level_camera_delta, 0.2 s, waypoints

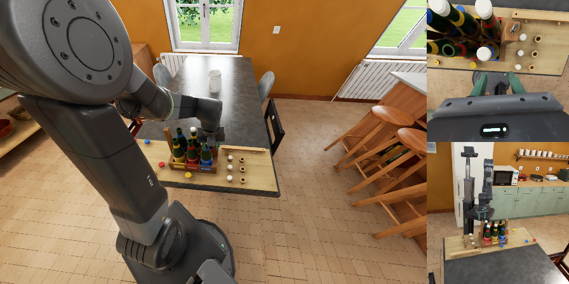R -11 503 417, -1 99 10, 100 0 5, 48. Base. Head -49 48. Camera 763, 0 74 67, 100 0 0

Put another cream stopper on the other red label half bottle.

R530541485503495500500 B500500500 E501500
